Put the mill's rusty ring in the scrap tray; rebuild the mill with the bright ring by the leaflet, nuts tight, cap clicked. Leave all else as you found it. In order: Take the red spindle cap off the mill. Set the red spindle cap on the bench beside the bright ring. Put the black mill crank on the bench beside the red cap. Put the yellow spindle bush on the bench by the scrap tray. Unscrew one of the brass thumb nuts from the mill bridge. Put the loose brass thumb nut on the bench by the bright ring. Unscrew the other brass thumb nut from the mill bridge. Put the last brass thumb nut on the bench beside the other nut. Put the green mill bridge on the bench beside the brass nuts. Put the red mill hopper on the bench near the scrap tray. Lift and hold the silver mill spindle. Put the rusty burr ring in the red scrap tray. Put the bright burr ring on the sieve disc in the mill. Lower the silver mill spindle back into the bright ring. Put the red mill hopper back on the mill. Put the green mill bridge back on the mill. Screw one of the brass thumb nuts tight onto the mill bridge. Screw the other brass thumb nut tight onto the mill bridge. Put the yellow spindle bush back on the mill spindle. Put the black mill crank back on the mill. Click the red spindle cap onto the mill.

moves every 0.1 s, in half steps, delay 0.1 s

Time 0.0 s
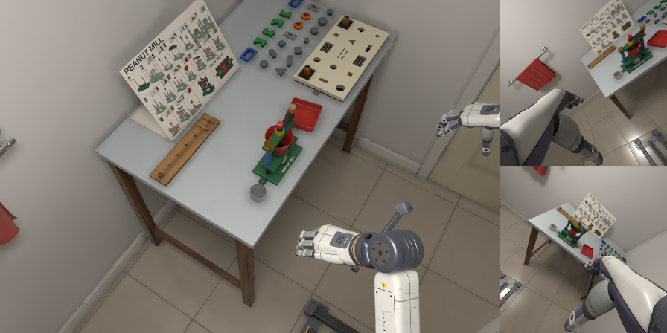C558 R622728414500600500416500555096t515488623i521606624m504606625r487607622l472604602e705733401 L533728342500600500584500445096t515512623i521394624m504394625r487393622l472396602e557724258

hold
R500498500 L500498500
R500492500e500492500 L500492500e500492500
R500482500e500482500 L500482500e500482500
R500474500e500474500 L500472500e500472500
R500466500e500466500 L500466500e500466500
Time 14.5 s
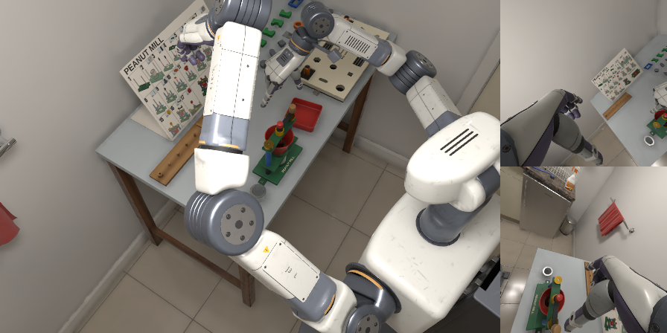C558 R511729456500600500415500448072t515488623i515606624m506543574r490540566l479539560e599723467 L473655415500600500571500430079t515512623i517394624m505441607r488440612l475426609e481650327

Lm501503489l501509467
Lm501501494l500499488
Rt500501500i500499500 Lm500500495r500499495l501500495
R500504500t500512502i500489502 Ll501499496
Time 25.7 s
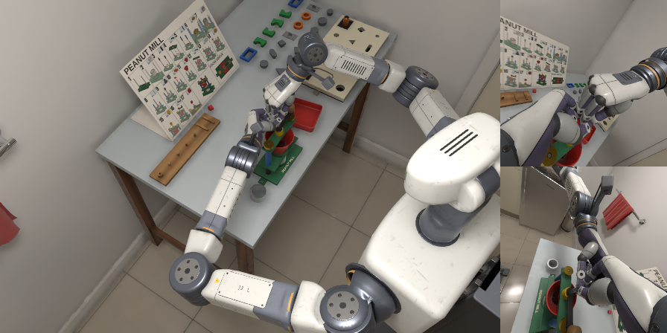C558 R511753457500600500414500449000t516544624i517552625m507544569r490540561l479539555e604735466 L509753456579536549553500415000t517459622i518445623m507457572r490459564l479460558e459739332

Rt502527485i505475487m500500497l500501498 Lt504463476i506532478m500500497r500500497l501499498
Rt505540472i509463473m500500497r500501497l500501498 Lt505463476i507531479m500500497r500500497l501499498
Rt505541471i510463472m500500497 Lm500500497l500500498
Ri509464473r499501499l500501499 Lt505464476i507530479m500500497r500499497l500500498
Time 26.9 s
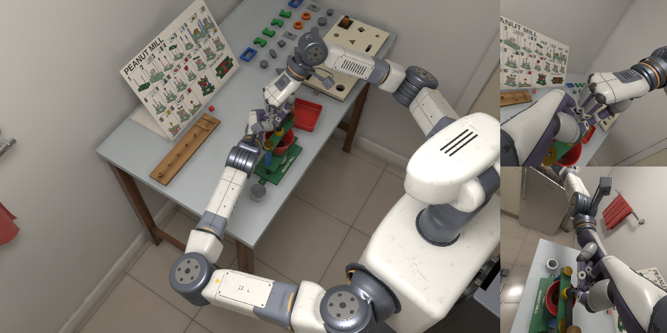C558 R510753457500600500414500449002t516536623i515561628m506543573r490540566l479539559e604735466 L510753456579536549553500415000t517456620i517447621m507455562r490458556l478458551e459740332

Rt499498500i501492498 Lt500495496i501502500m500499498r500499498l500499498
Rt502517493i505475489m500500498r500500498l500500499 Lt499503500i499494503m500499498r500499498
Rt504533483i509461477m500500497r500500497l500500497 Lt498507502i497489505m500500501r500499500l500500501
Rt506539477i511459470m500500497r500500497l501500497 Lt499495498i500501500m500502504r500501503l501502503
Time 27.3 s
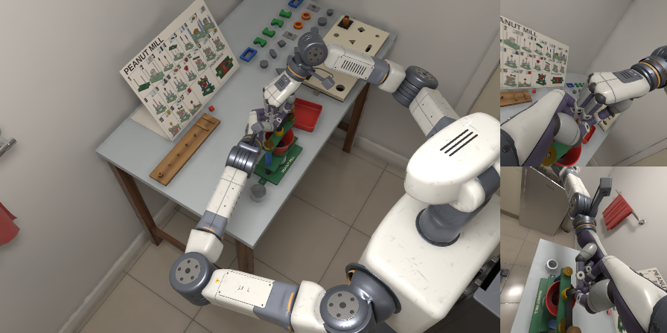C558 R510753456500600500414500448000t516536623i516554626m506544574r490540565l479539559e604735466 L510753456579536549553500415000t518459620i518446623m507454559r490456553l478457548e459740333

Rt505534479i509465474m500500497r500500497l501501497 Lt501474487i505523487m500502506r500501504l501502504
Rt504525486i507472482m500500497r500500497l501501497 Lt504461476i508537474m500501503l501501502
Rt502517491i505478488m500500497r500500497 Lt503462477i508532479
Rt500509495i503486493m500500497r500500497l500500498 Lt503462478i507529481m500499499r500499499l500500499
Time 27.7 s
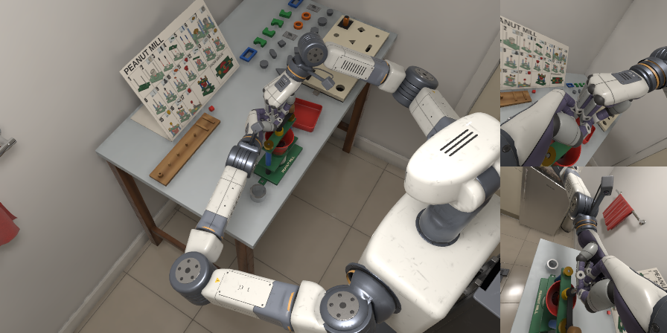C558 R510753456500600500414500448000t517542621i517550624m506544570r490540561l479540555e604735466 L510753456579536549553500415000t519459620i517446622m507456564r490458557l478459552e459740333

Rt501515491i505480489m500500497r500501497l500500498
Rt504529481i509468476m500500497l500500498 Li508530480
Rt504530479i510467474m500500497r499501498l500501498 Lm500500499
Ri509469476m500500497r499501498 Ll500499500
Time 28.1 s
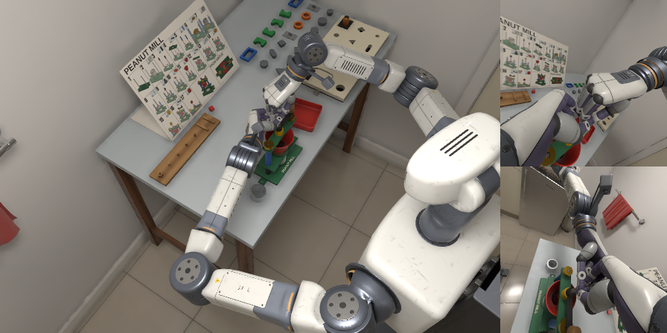C558 R510753457500600499414500449000t518540620i517549623m506544566r491541558l479540552e604735466 L510753456579535549552501415000t519457621i517445622m507455563r490457556l478459551e459740333

Rt503528480m500501498l500501499 Lt503464477
Rt502522485i507474482m500501497r500501498l500501498
Rt501515491i506480489r500501498
Rt503524484i508472480m500501498l500501499
Rt504527481i509470477m500501500r500502500
Rm500500501l500500501
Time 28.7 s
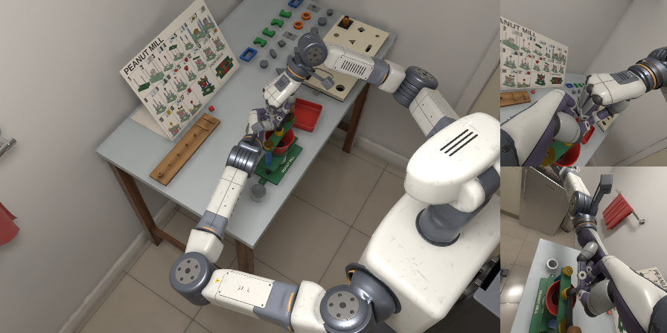C558 R510754457500600499414500449000t518540617i518548622m506546561r490543555l478542550e604735466 L510752456580535549552501415000t519457621i517445622m507455562r490457556l478458551e459740333

Rt503527482i508471478r500501501 Lt502464476
hold
Li507530480
hold
hold
Li507530481
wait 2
Rt502522487i507475484m500501499r499500498l500501499
Rt501515491i505482490m500501497r499501498l500501498
Rt501515492i505482491m500501498r500501498
Rt503527482i508470478m500499500r501500500l501500500
Ri509470478m500499502r500500501l501499501
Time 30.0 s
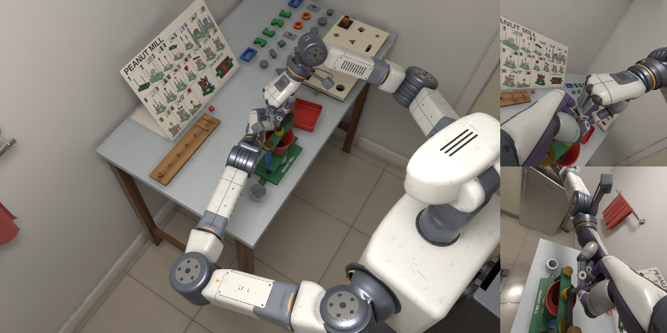C558 R510754457500600499414500449000t518539617i517548622m506546560r490544554l477543549e604735466 L510752456580535549552501415000t519456621i517445623m507455562r490457556l478458551e459740333

Rl501499502 Lt502464475
hold
Rm500500501
Rr500499500
hold
hold
hold
Li507529481
hold
hold
Lt502463475
Li507529482
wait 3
R500500500500500500500 L500500500500500500500
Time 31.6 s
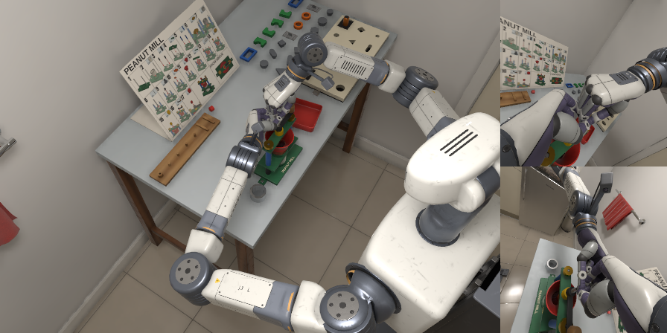C558 R510754457500600499414500449000t518540617i518547622m506545562r490543556l478542551e604735466 L510752456580535549552501415000t519456621i517445623m507455562r490457556l478458551e459740333

Lt502463474
Li507530481
Lt503465475
R500500500500500500500 L500500500500500500500
hold
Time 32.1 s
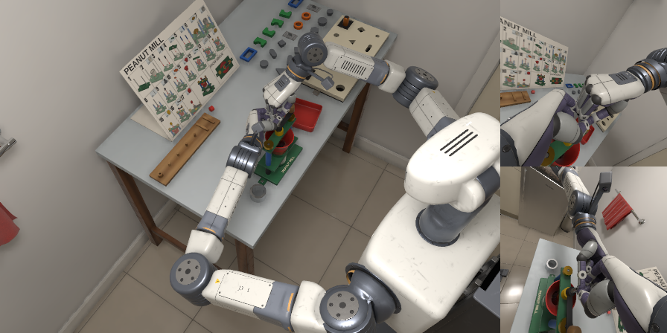C558 R510754457500600499414500449000t518540617i518547622m506545562r490543556l478542551e604736466 L510752456580535550553501415000t518455621i516444623m507455562r490457556l478458551e459740333

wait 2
Rt502525485 Lt503467477i507529482
R500498498t502522487i507476484m500500502r500500501l500500501 L498502500t500484490i503513494
R503496496500498500500t499504498i502497499m500498504r500497503 L496506501498500502500t500503499i500495501
R503494496t498487502i498521506m500498509r500498505l501498504 Lt500505499i500493501
Rt498479504i498528506m500499509r500498508l501497507 L496506501t499504500i499493501
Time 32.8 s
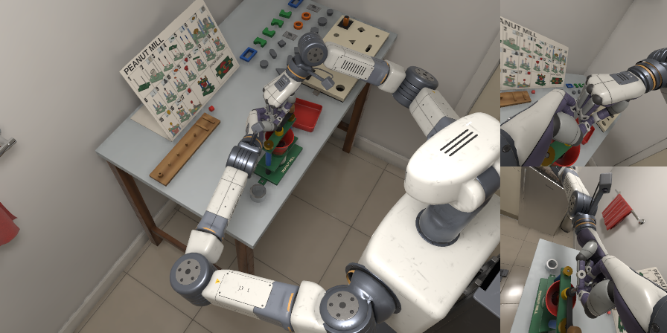C558 R510753457500600499414499449000t517539617i518550623m506544565r490541558l478542552e604736466 L510752456579535550553501415000t519460621i517441623m507455562r490457556l478458551e459740332

Rt498481505i497525503 Lt498511501i499491501m500501503r500502502l501501502
Rt499490503i498511500r500500504 Lt498513503i499495501m500501506r500501503l500501502
Rt500499502i499504499m500500502r500500502l500500502 Lt498511503i499497501m500501509r500502507l501502505
Rt500502501 Lt498505502m499500509l500501503
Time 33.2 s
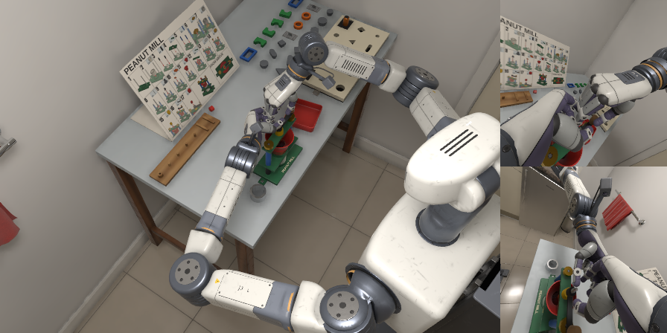C558 R511753457500600499414499449023t515519622i515571627m506543573r490540565l479539558e605735466 L509753456579536550553500415012t517471622i516432625m507456566r490458559l478459553e459740332

R498500498t500503501i499504499 Lt499502501r500500504l501502503
Lt499501501m500499506r500500502l501502503
Rt500502501 Lm500499507r500500502l501501503
R498500498i499507500 L506496501m500499507
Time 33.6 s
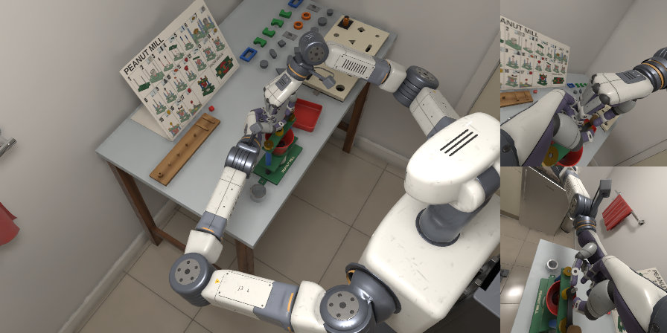C558 R511753457500600499414499449019t515522623i515568626m506543574r490540566l478539559e605735466 L509753456579536550553500415016t515475624i515431625m506456573r490459564l479462558e459740332

Rt500502501 Lm500500506r500501501
R498500500i499507500 Ll500499501
R496492499t500501500 L495496495
R496478499 L477496483i500499500m500499501
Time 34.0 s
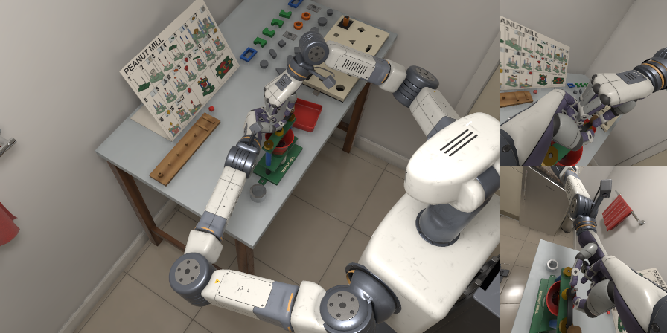C558 R511752457500600499414499448017t515524624i515568625m506543574r490540566l478539559e605735466 L509753456579536550553500415017t515475624i515431625m506456579r490460566l479461559e459740332

R498470500i499506501 L461498473m500499500
R498470500i500502501 L448500467m500499497
R500480500i500500502 L454490474497500505500m500501496
R500490500 L468476487493500513500e484452487
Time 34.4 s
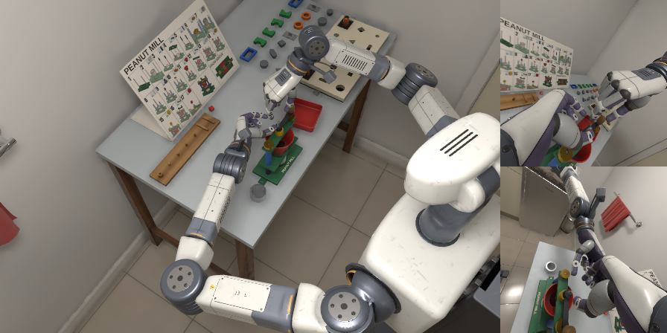C558 R510747456500600499414499448020t515524624i515576626m506543574r490540566l478539559e603733466 L500753450579536550553500415018t515475624i515430625m506455577r490460566l479461560e455735327

L474464499489502522500
L467460503484502527500m500500499
L456462505483502531500m500500499
L450464506483502533500
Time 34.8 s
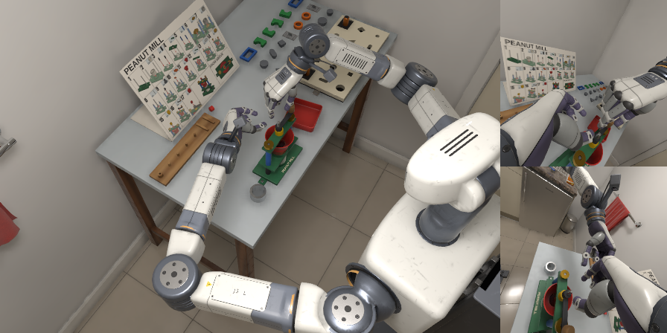C558 R511746457500600499414499448020t515524624i515575628m506543574r490540566l478539559e603732466 L493746449572552545552501415017t515475624i515430625m506456575r490460566l479461560e453724326

L448468505483502533500
L448470505483502533500
L448474505481502533500
L448476505481502533500
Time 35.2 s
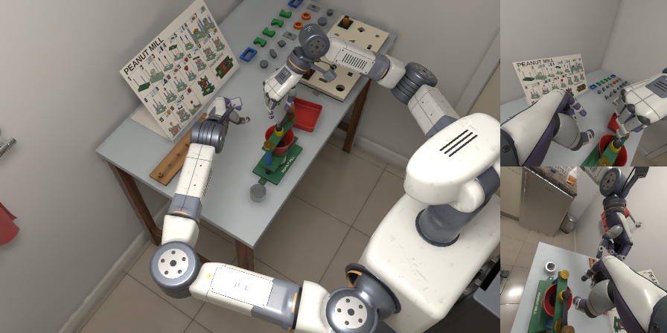C558 R510746456500600499414499448020t515524624i515575628m506543574r490540566l478539559e603732466 L482740450558573536550503414017t515475624i515430625m506456575r490460566l479461560e453713329

Rt500501500 L448478505483502531500
L445480507483504531500e513456525
L445482507481504533500
L443484507481502533500
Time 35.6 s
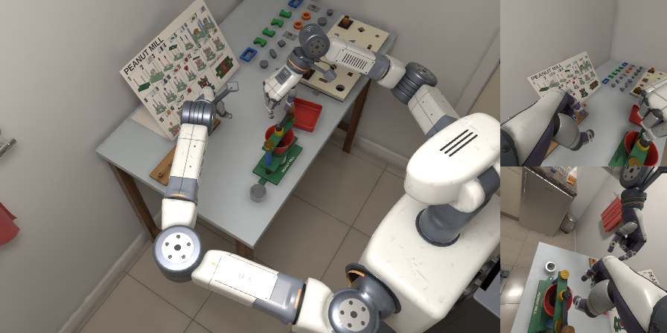C558 R510746456500600499414499448019t515525624i515575628m506543574r490540566l478539559e603732466 L470737451540588524547503412017t515475624i515430625m506456575r490460566l479461560e455704334

L445488507483502533500
L443490507483502533500
L445496507481504531500
L445502507481504531500
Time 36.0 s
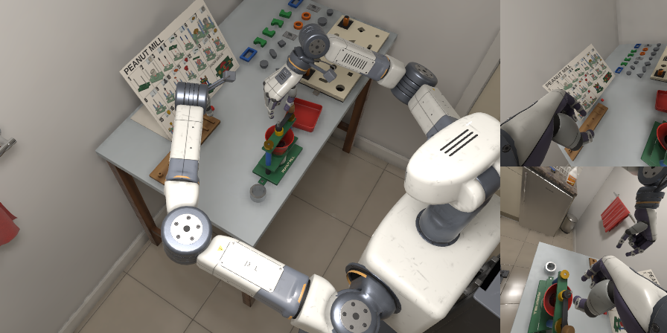C558 R511746456500600499414499448019t515525624i515575628m506543574r490540566l478539559e603732466 L457734452519597512545502411017t515475624i515430625m506456575r490460566l479461560e459698340

L456512505484502527500
L471518504487502522500
L485516503491500514500
L496508501
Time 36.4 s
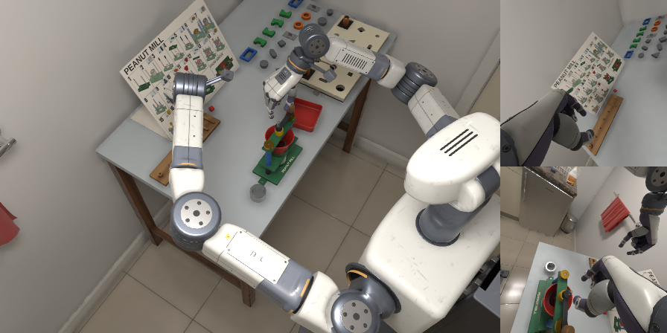C558 R511746456500600499414499448019t515525624i515575628m506543574r490540566l478539559e603732466 L449737452502600500543500410017t515475624i515430625m506456575r490460566l479461560e463695347

L500502500500500502500
hold
hold
hold
L498500498 B500500499
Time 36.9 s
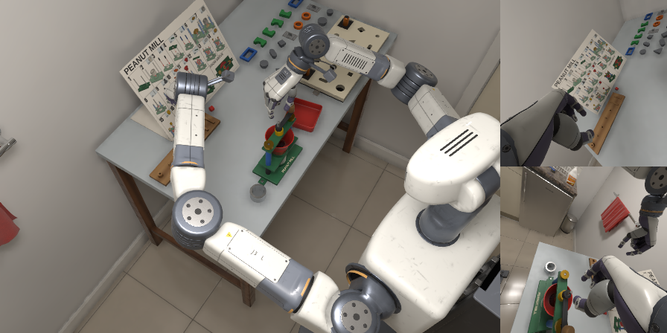C558 R510746456500600499414499448019t515525624i515575628m506543574r490540566l478539559e603732466 L448738452500600500543500410017t515475624i515430625m506456575r490460566l479461560e463695348

L497500495 B500500498
L495500493500498500500 B500500497
L492500490 B500500495
L488498487500496500500e495492487 B500500493
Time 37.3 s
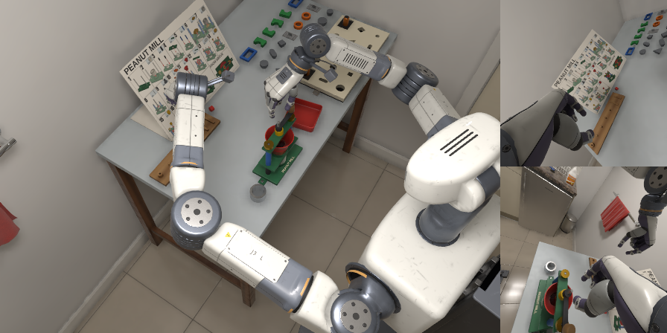C558 R511746457500600499414499449019t515525624i515575628m506543574r490540566l478539559e604732466 L449738452500600500543500410017t515475624i515430625m506456575r490460566l479461560e463695348

L487498485e493490482 B501500492
L486500481500496500500 B501500491
L484502478500496500500 B501500490
L481500476500496500500 B500500489
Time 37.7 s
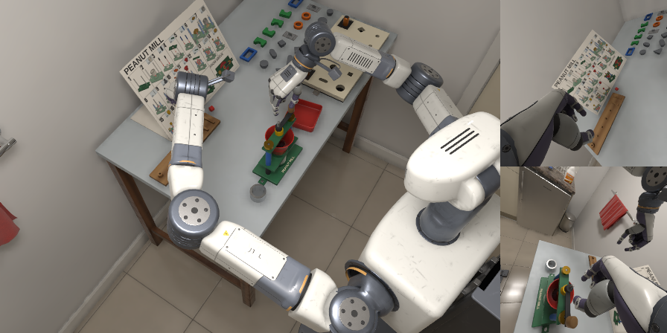C558 R514746459500600499413499451019t515525624i515575628m506543574r490540566l478539559e607732466 L449738452500600500543500410017t515475624i515430625m506456575r490460566l479461560e462694347

L479500473500494500500 B500501487
L478500471500494500500 B501501486
L474500466500494500500 B501500485
L472500468500494500500 B501500484
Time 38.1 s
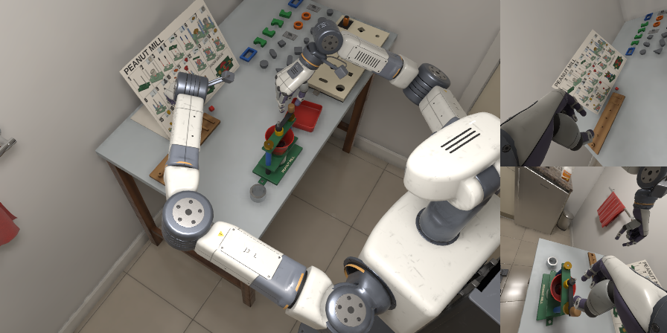C558 R519746461500600499411499455019t515525624i515575628m506543574r490540566l478539559e611732465 L448737452500600500543500410017t515475624i515430625m506456575r490460566l479461560e459694347

L472500466500492500500 B501500482
L471498461500492500500 B501500481
L468500459500492500500e485490464 B501500481
L468500459500492500500e485492464 B501500480
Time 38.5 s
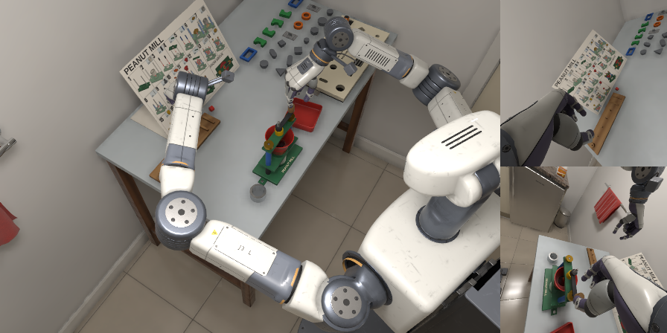C558 R526746466500600499409499460019t515525624i515575628m506543574r490540566l478539559e618732464 L448738452500600500543500410017t515475624i515430625m506456575r490460566l479461560e456694347

L466500456500492500500 B501501479
L466500456500490500500 B501501478
L463500453500490500500 B501500478
L463500453498490500500 B501500477
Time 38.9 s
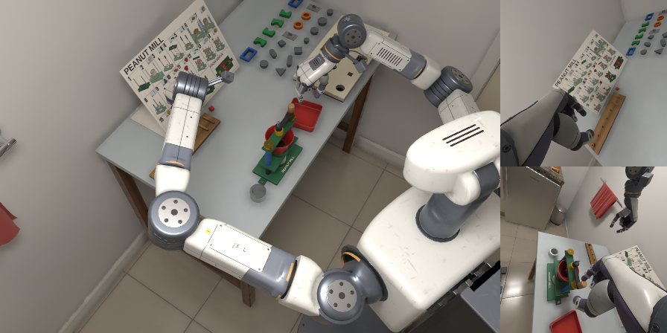C558 R534746469500600499406499465019t515525624i515575628m506543574r490540566l478539559e625732462 L448738452500600500544500410017t515475624i515430625m506456575r490460566l479461560e453694347

L463500451498490500500 B501501476
L464498449500490500500 B501501476
L460500449500490500500e484496450 B501500476
L460500449500490500500 B501500475
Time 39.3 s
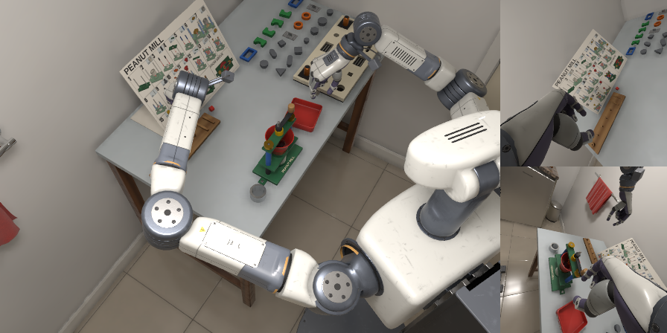C558 R543746473500600499404499472019t515525624i515575628m506543574r490540566l478539559e634732459 L448737452500600500544500410017t515475624i515430625m506456575r490460566l479461560e449694347

L462500449500490500500 B501501474
L462500447500490500500 B502501475
L458500446500490500500 B502501475
L458502448500490500500 B501501475
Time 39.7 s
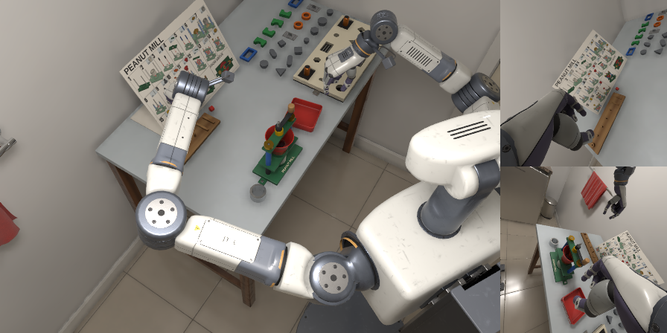C558 R553746476499600499402499479019t515525624i515575628m506543574r490540566l478539559e643732455 L448737452500600500544500410017t515475624i515430625m506456575r490460566l479461560e446695347

L460502449498490500500 B501500475
L462500447498490500500e489500453 B501500475
L464498449500490500500 B501501475
L462500449500490500500 B501501475
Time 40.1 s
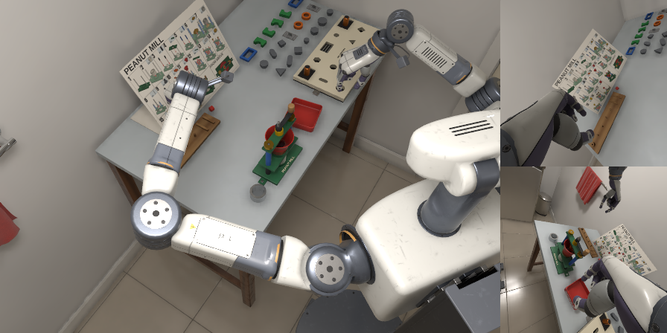C558 R564746478499600499401499487019t515525624i515575628m506543574r490540566l478539559e651732451 L448738452500600500544500410017t515475624i515430625m506456575r490460566l479461560e444696348

L461500451500490500500 B501501476
L461500453500490500500 B501501477
L465500454500490500500 B501501477
L467500454500490500500 B501500478
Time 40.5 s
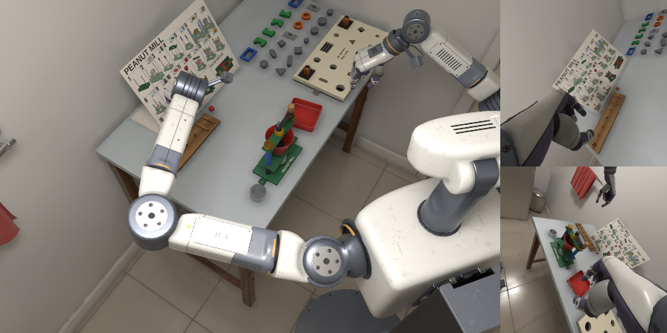C558 R573746479499600499400499494019t515525624i515575628m506543574r490540566l478539559e659732446 L448738451500600500544500410017t515475624i515430625m506456575r490460566l479461560e442698348

L466500456500490500500 B501500478
L466500458500492500500 B501501479
L468500459498492500500 B501501480
L468500459498492500500 B501501481
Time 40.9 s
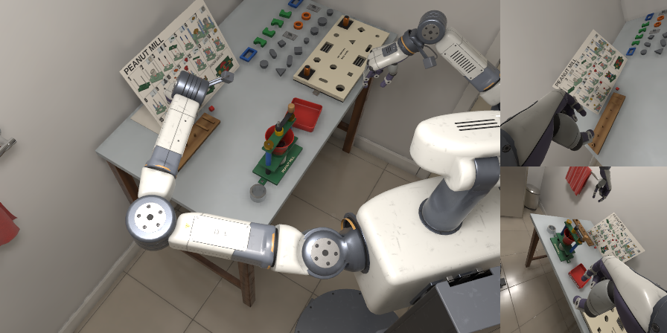C558 R583746480499600499400499500019t515525624i515575628m506543574r490540566l478539559e666732441 L448738452500600500544500410017t515475624i515430625m506456575r490460566l479461560e441700349

L471500463500492500500 B500501481
L474500466500494500500 B500501482
L476500466500494500500 B501500484
L478500469500494500500 B501500485
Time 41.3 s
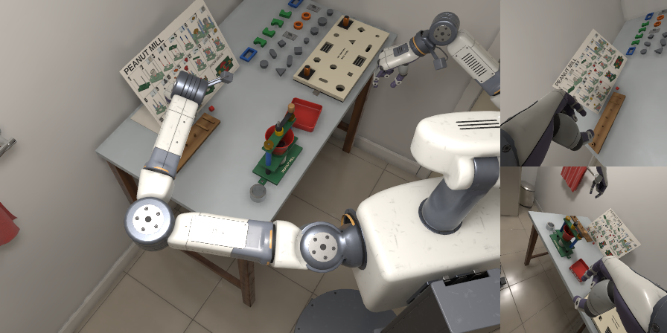C558 R590746480499600499400499506019t515525624i515575628m506543574r490540566l478539559e671732436 L448738451500600500543500410017t515475624i515430625m506456575r490460566l479461560e440703349

L479500475500494500500 B500501486
L479500475500494500500 B500501487
L481500476500494500500 B501500489
L482500478 B501500490
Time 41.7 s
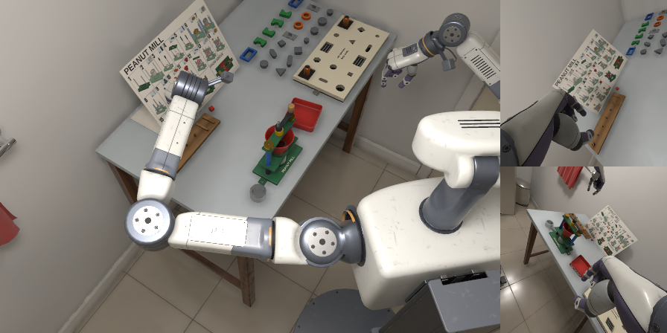C558 R596746480499600499400499510019t515525624i515575628m506543574r490540566l478539559e675732433 L448738451500600500544500410017t515475624i515430625m506456575r490460566l479461560e439705350

L487500485500496500500 B500501491
L489500485 B500500492
L489500485500498500500 B500500494
L492500490 B500500495
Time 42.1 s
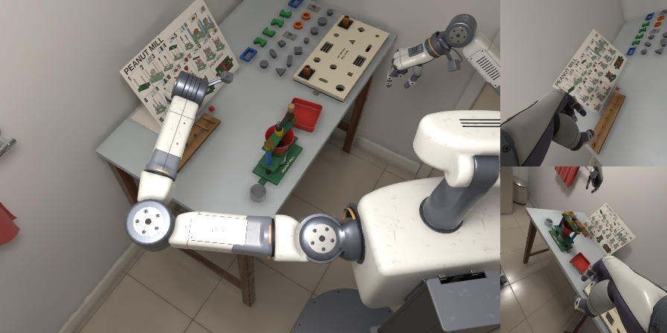C558 R599746479499600499401499512019t515525624i515575628m506543574r490540566l478539559e678732430 L448738452500600500544500410017t515475624i515430625m506456575r490460566l479461560e439706350

L495500493500498500500 B501500497
L498500498 B500500498
hold
L498500498
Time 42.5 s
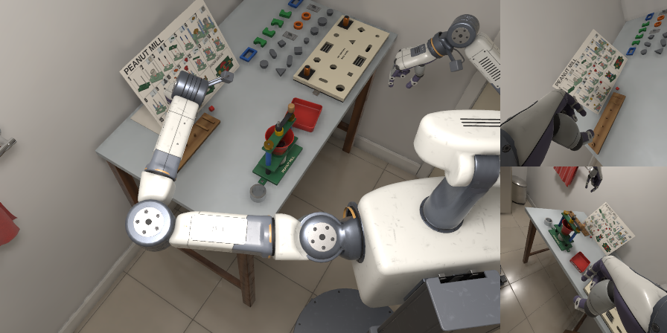C558 R601746479499600499401499513019t515525624i515575628m506543574r490540566l478539559e679732429 L448738452500600500544500410017t515475624i515430625m506456575r490460566l479461560e439707350

hold
hold
hold
L501498515502498498500
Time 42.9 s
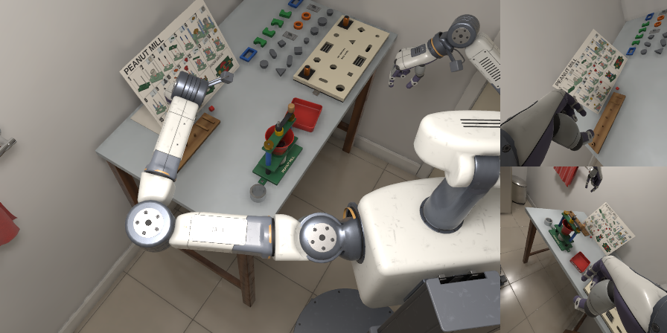C558 R601746479499600499401499513019t515525624i515575628m506543574r490540566l478539559e679732429 L448737451500600500544500410017t515475624i515430625m506456575r490460566l479461560e439707350

L502498531505496495500
L505516556510494492500
L505540575514492491500
L505560585515490489500
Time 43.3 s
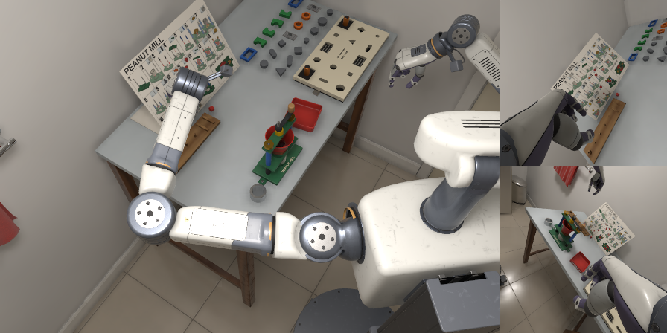C558 R601746479499600500401499513019t515525624i515575628m506543574r490540566l478539559e679732429 L449739460504600505547502412017t515475624i515430625m506456575r490460566l479461560e440706354

L506570587517490487500
L507574585517490487500
L505578583517490487500e514508558
L506580581517488487500
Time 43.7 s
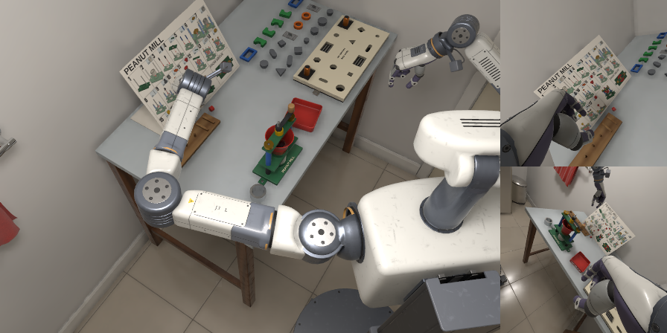C558 R601746479499600499401500513019t515525624i515575628m506543574r490540566l478539559e679732429 L450754478513598516553507416017t515475624i515430625m506456575r490460566l479461560e442707365

L504582578517488485500
L505588575515490485500
L503590572515490485500
L504592568515490485500
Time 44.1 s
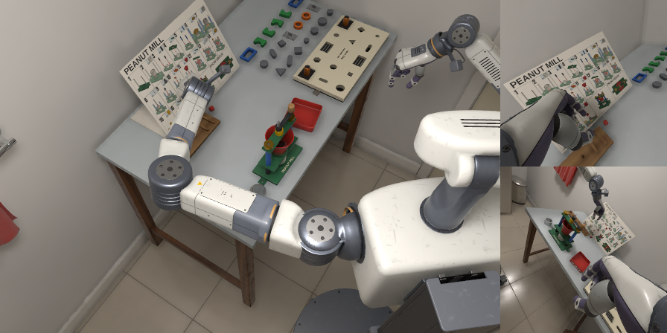C558 R601746479499600499401499513019t515525624i515575628m506543574r490540566l478539559e679732429 L452771494521594528560510421017t515475624i515430625m506456575r490460566l479461560e446711378

L503594562515490485500
L503600556515490485500e539558557
L503598546515490485500e541558549
L502582529513492488500
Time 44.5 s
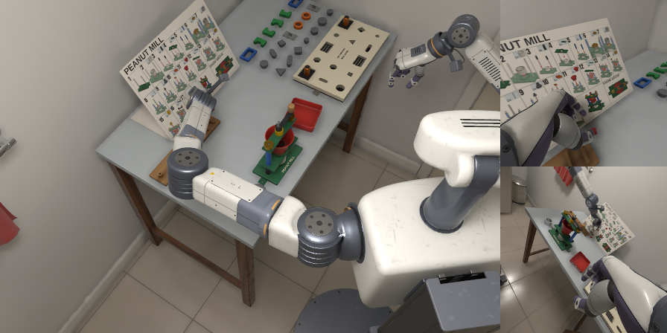C558 R601746479499600499401499513019t515525624i515575628m506543574r490540566l478539559e679732429 L453790507529588539567510426017t515475624i515430625m506456575r490460566l479461560e453722391

L499558514508494491500
L497534505
L500518502503498496500
L498508502
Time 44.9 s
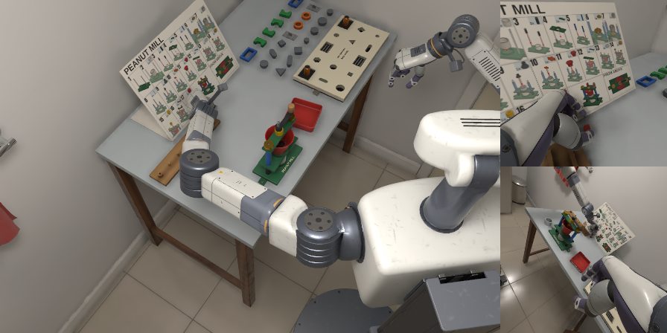C558 R601746479499600499401499513019t515525624i515575628m506543574r490540566l478539559e679732429 L453801510533584544570510429017t515475624i515430625m506456575r490460566l479461560e458730396

hold
hold
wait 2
L500504498
L500510498
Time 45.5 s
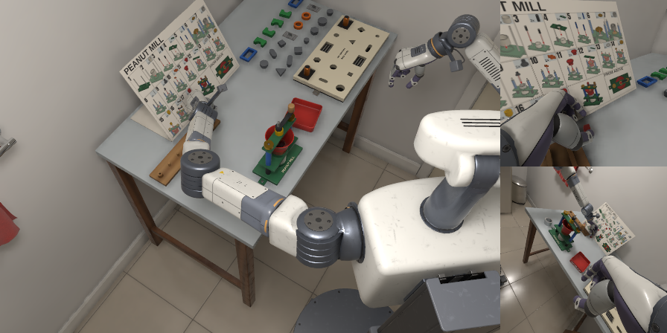C558 R601746479499600499401499513019t515525624i515575628m506543574r490540566l478539559e679732429 L453802510533583544570510429017t515475624i515430625m506456575r490460566l479461560e459731396

L500514498
L500512500
L500512500
L500512500
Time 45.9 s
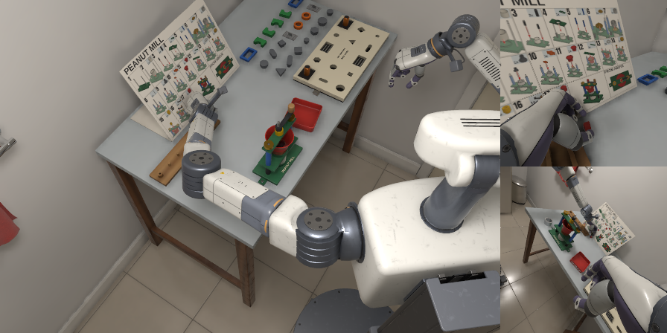C558 R601746479499600499401499513019t515525624i515575628m506543574r490540566l478539559e679732429 L453804510533583544570510429017t515475624i515430625m506456575r490460566l479461560e459733396

L500512500
L498512500
L500512500
L500512500
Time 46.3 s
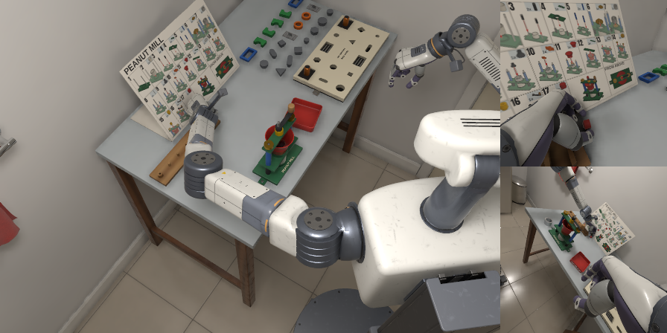C558 R601746479499600499401499513019t515525624i515575628m506543574r490540566l478539559e679732429 L453807510533583544570510429017t515475624i515430625m506456575r490460566l479461560e460734397

L500510500
L500510500
L500508500
L500500500
